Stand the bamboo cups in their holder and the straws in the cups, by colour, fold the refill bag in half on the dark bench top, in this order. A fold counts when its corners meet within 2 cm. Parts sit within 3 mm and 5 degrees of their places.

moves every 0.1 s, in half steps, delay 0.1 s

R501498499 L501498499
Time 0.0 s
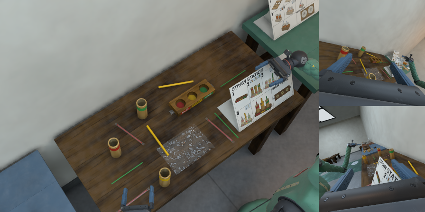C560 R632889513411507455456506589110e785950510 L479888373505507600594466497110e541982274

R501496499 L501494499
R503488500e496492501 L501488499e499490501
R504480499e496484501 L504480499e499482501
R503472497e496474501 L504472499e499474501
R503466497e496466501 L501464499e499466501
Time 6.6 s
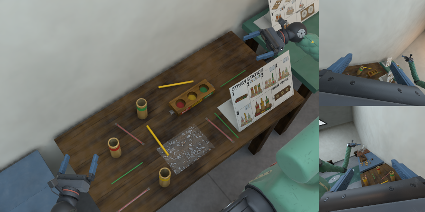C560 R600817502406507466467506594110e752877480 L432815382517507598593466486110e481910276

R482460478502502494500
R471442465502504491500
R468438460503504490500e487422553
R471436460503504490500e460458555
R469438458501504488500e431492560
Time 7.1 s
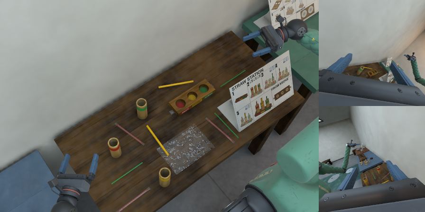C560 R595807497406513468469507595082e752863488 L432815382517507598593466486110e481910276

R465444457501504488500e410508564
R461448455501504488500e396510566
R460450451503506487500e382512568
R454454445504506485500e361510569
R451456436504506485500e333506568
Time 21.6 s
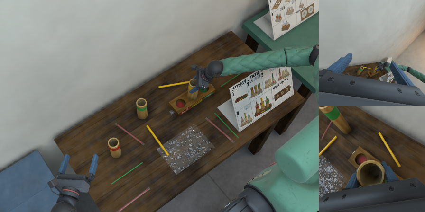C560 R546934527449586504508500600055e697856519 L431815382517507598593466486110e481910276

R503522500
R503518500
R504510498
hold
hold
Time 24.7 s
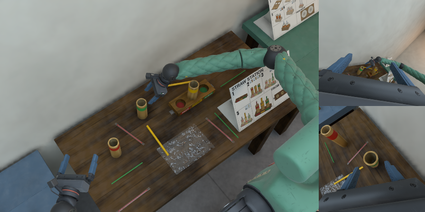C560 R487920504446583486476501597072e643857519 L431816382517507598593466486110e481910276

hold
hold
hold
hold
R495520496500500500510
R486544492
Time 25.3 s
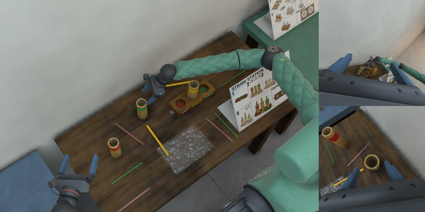C560 R484920503446583485474501597072e640858519 L431815382517507598593466486110e481910276

R479564491
R475566490
R475560490
R476548492
R482534494
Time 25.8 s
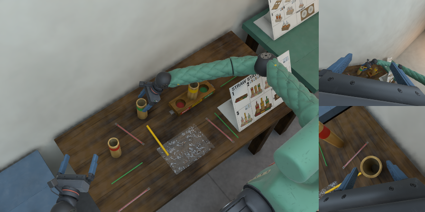C560 R478936501446583485474501597082e633866514 L431816382517507598593466486110e481910276

R488522496
R495510496
hold
hold
hold
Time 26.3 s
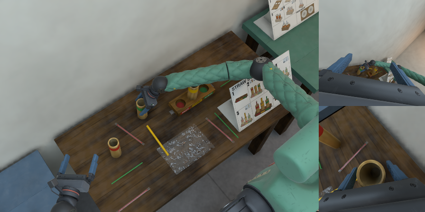C560 R475942500446583485474501597082e629869511 L431815382517507598593466486110e481910276

R503496500502500501463
hold
hold
hold
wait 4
R503472500
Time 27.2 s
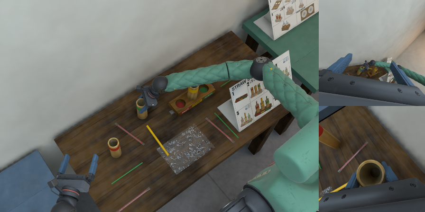C560 R475942500446583485474500597055e629869511 L431815382517507598593466486110e481910276

R508446503
R523424516500502500500
R545424530e530462523
R568440550500502500500e553466526
R586472562500504500500
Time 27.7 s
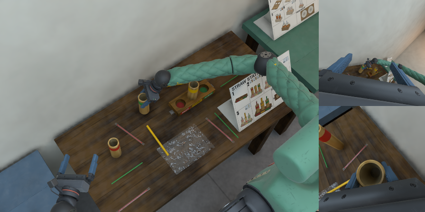C560 R479929504445583486475500597055e635862516 L431816382517507598593466486110e481910276

R594490568499506502500
R594496568
R594498568500504500500
R593496567500504500500
R597496568500506500500e572490505
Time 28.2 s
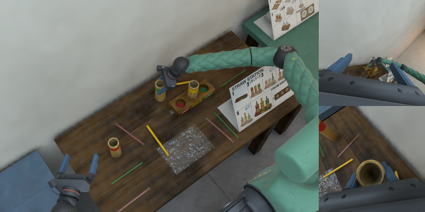C560 R503926521444582488479500598055e658859521 L432815382517507598593466486110e481910276

R594498565
R594498568500504500500
R594498568500504500500
R593496567500504500500
R597496567500506500500
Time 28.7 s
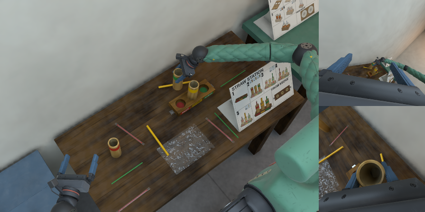C560 R527926540444582490483500599055e681856521 L432815382517507598593466486110e482910276

R601498556500506500500e566488493
R600498534500506500500
R596496493500508500500
R585498452500508500500
R567504436500506500500
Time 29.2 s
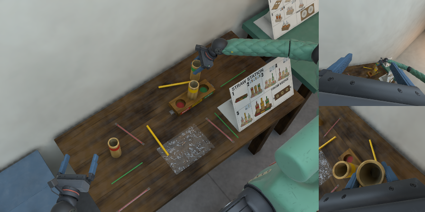C560 R553926551444582494489500599055e703852519 L431815382517507598593466486110e481910276

R546512444500504500500
R525524464
R509528485500502500500
R502516497
hold
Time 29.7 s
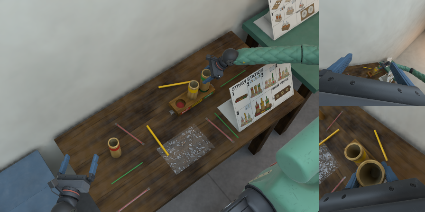C560 R563930539443582496493500600055e714852515 L432815382517507598593466486110e481910276

hold
hold
hold
hold
hold
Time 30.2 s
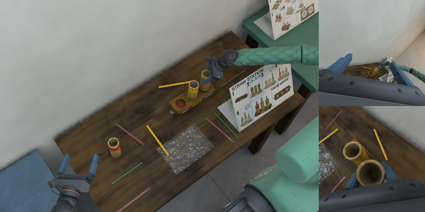C560 R564931539443582497493500600055e714853515 L432815382517507598593466486110e481910276

hold
hold
R501502498497500500500
R500508500
R500510500
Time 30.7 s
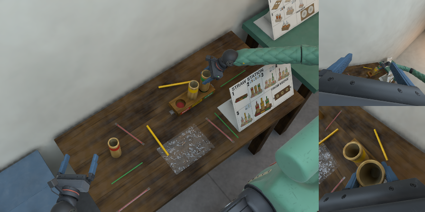C560 R563932539443582496493500600055e714853515 L431815382517507598593466486110e481910276

R501510498
hold
hold
hold
R503508500
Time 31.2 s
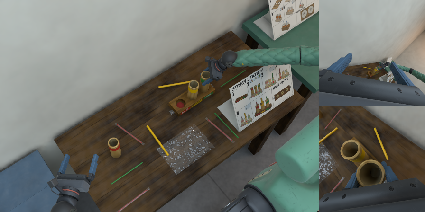C560 R563934539443582495493501600055e713854515 L431815382517507598593466486110e481910276

R503518500e482508504
R501522498
R501516498
R503510500
hold
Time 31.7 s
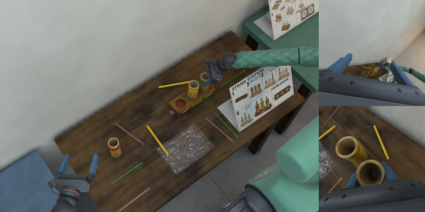C560 R563939539444583496493501600055e712855515 L431815382517507598593466486110e481910276

R503500500
hold
R503500500500500500517
hold
hold
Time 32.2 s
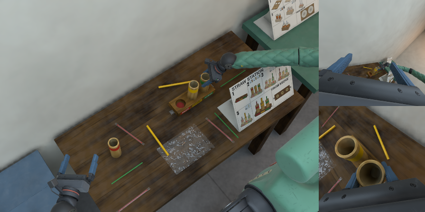C560 R563939539444583496493501600061e712855515 L431815382517507598593466486110e481910276

hold
hold
hold
R516472499 L507524513493500502472
R527442501 L513556533485500506500
R537414501 L516584548479500511500
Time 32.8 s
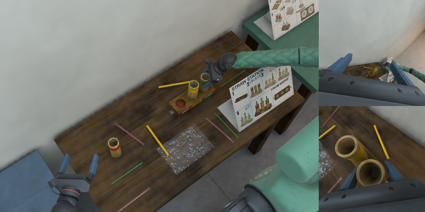C560 R564937539444582496493501600072e713854514 L432818383517509598593466487104e482910276

R542396502500502500500 L519600557473500512500
R549388505498516499500e546448493 L519612563470502512500
R555394510498532499500e550448488 L519612563470502512500
R560400514498544499500 L518618565470500512500e488484493
R563406513498550499500 L518618565469500514500e483482499
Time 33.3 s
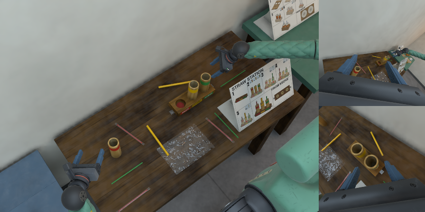C560 R575912541444583502505501600072e728842512 L436845399516533593596473493082e483908270

R561414512500550497500 L518616562469500514500e477480507
R559420513500546497500 L517616563469500514500e472478514
R550430511501540498500 L515616562469500514500e469480524
R541442509501534498500 L515616562469500514500e467486536
R531456506500524500500 L516612561470500512500e470494548
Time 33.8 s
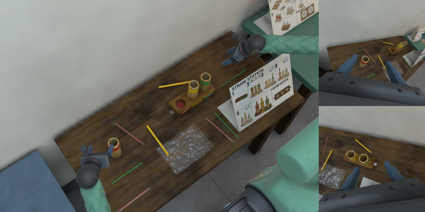C560 R591890545451584525547501588072e741832505 L440877416511560579599484498082e478904271

R525468504498518499500 L516614561470500512500e473502560
R513482500 L514606557470500512500e480508568
R502492497500502500500 L514596551473500512500e486514570
L513582543477500510500e490516565
R502498497 L511568534481500508500e495516559
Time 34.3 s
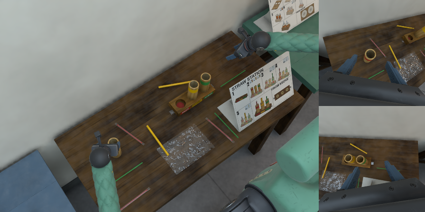C560 R596883546455584531558501581072e744829504 L443907433504580560600495501082e473904284

L507546523488500506500
L505532516492500504500
L502516507496500502500
hold
hold
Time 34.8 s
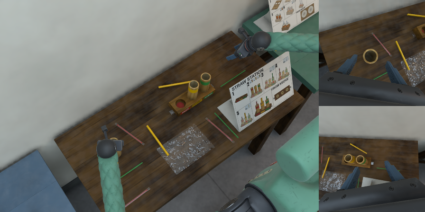C560 R596883546455584531558501581072e744829504 L445920439500586551600500501082e472907292

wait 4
R496498495 L501496496
hold
L499496494
hold
hold
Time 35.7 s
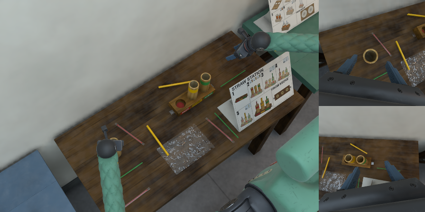C560 R595883546455584531558501581072e744829504 L445919439500586551600500501082e472907292

L501522506
L500548513
L498566519
L497570520e521530532
R500496497 L500566523e520530533
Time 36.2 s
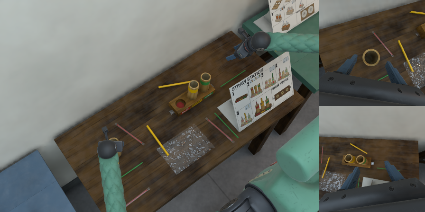C560 R595883546455584531558501581072e744829504 L445928442500586551600500501082e474909294

L500554523e516524532
L499536517e511518531
L500526513499500502500
L501512506
hold
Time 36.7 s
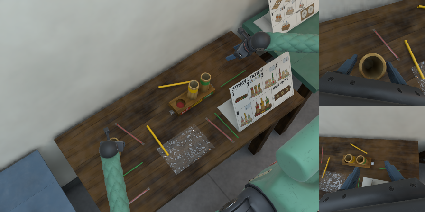C560 R595883546455584531558501581072e744830504 L445942447500586550600500501082e478915299

hold
hold
L500498497500500500463
hold
hold
hold
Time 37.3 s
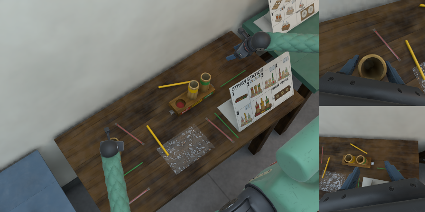C560 R595883546455584531558501581072e744830504 L444942448499587550600500501063e478915299

hold
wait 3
L500472497
L504446501
L522428514500504500500
L544424531501508498500
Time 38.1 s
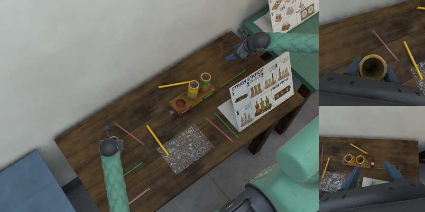C560 R595883546455584531558501581072e744830504 L445937448499586550600500501056e477913300

L565442550500512500500e499508567
L584472565500514500500
L591492568500514500500
L593494569500516500500
L595496571501516498500e522522586
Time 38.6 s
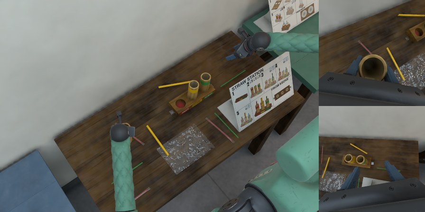C560 R595883546455584531558501581072e744829504 L462926462504587550600500490056e476915314

L590496567501516498500e526522584
L591496568500516500500e527518586
L591496568502516501500e525512588
L590496567500514500500e529510586
L593496569500514500500e531508590
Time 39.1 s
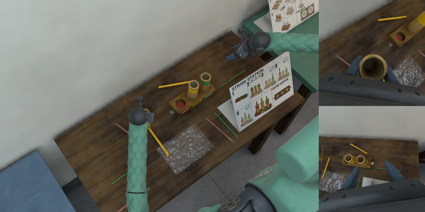C560 R595883546455584531558501581072e744830504 L487926482512587549597500476056e482919335

L591496568500516500500e531504587
L594498568501516498500e534504590
L591494565501516498500e537500587
L593494567502520501500e539496591
L591496563502522501500e537492587
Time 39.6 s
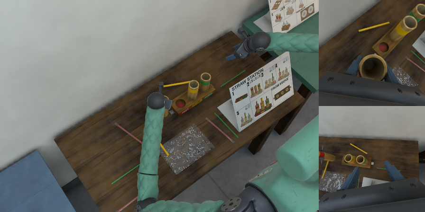C560 R595883546455584531558501581072e744830504 L512926501519587546592500462056e490921357

L590498560500522500500e538490585
L580502550500520500500
L560508537501516498500
L535520520501510498500
L512524507
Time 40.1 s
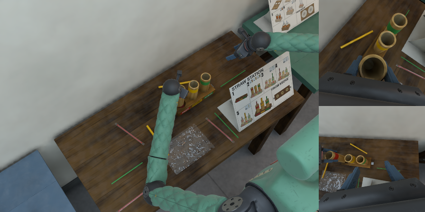C560 R596883546455584531558501581072e744829504 L534927516527587542584500445056e499919374

L501516498500502500500
hold
hold
hold
hold
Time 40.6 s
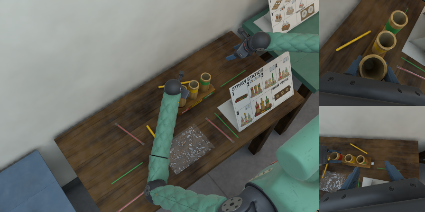C560 R595883546455584531558501581072e744829504 L535931518528587541582500443056e500920375

hold
hold
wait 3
L498496496
hold
hold
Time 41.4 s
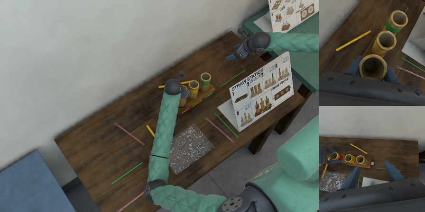C560 R595883546455584531558501581072e744830504 L535931518528587541583500444056e500920375

hold
L500500497
L500506497503500500500
L500510497
L500508497
hold
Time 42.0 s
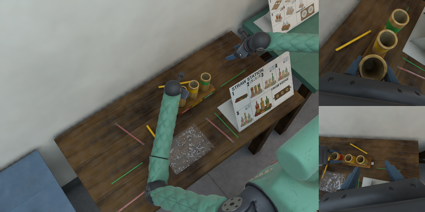C560 R595883546455584531558501581072e744830504 L535933518528586542583501444056e500920374

L498500496
hold
hold
L500506497
L500516497e515506507
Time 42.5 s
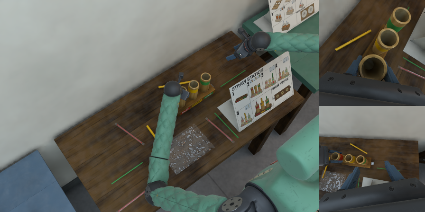C560 R595883546455584531558501581072e744830504 L535934518528586542583501444056e500920374

L500520497
L500518497
L500508497
hold
hold
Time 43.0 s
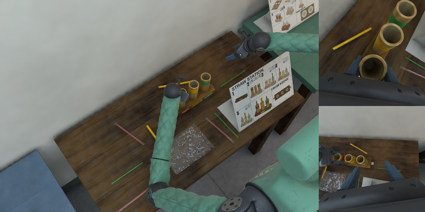C560 R595883546455584531558501581072e744829504 L535939518528586542583500443056e502922373

L500498497500500500517
hold
hold
hold
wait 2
L493468487
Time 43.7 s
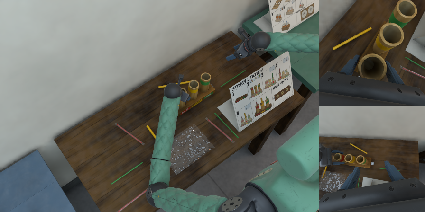C560 R595883546455584531558501581072e744829504 L535939518528586542582500443073e502922373

L486434476
L479404468
L473396459496500502500e467472510
L455440430486504512500e456472491
L437494401477510523500e442470468
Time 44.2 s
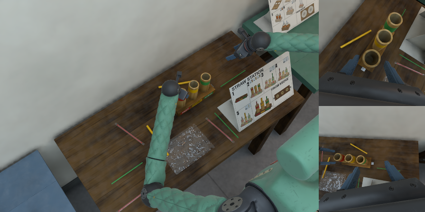C560 R595883546455584531558501581072e744829504 L531922511527587541583501444073e495918372

L428530384471514528500e437472451
L425544378468514528500e440472446
L425548381467512530500e433460446
L423548380468514531500e419438445
L425546381468514531500e411418449
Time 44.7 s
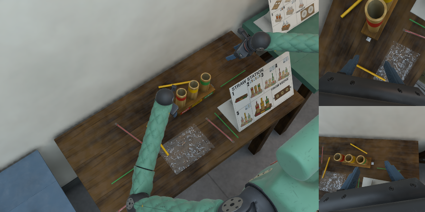C560 R595883546455584531558501581072e744830504 L513928483508598517576505435073e478910356

L425544381468512531500e410406453
L422544382467512530500e422410457
L422544379468512528500e434412461
L427540385469512527500e446420468
L431536396472512526500e457430474
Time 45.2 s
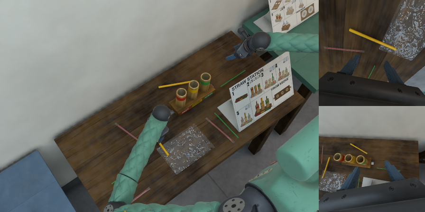C560 R595883546455584531558501581072e744830504 L494940452481598489566505425073e456887341

L443530410474510523500e469446484
L455522427481508518500e476452494
L464518445486506515500e484466498
L475512460490504510500
L489504479
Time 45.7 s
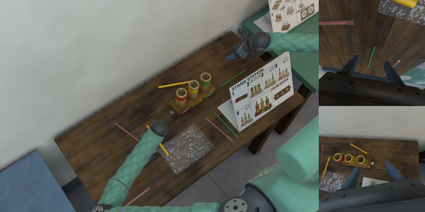C560 R595883546455584531558501581072e744829504 L480948431461588473558501419073e447872334

L496500492
hold
hold
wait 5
L497506498500500500460
L494514495499500502460
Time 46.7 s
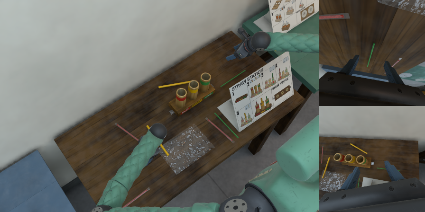C560 R595883546455584531558501581072e744829504 L478949428459587471558500418073e447872333

L492524491500498500460
L490532490500498500464
L489538489
L487540490
L491538493
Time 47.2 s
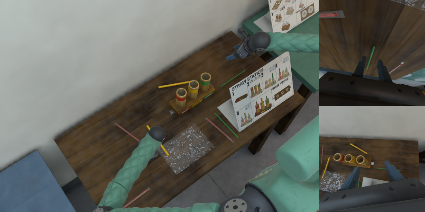C560 R595883546455584531558501581072e744829504 L476957427459586470559500419029e448874333

L495532494
L498524496
L500518497
L500510497
L500502497
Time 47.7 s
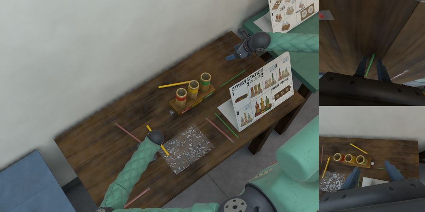C560 R595883546455584531558501581072e744829504 L475965426459586470559500419028e449877333

L500498497500498500500
hold
L500498497500500500472
hold
hold
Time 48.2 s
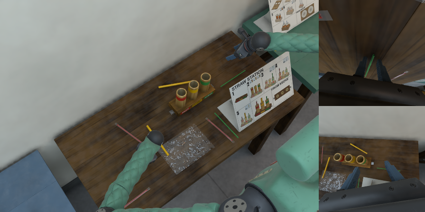C560 R595883546455584531558501581072e744829504 L475965426459586470559500419028e449877333

hold
hold
hold
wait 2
L498474499
L498446499
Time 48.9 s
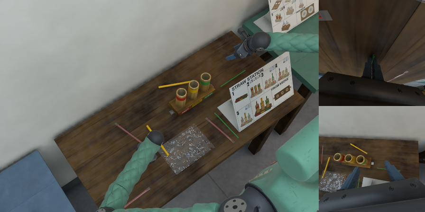C560 R595883546455584531558501581072e744829504 L475965426459586470559500419005e449877333

L500416497
L501394496
L501378498
L500370497
L498366499
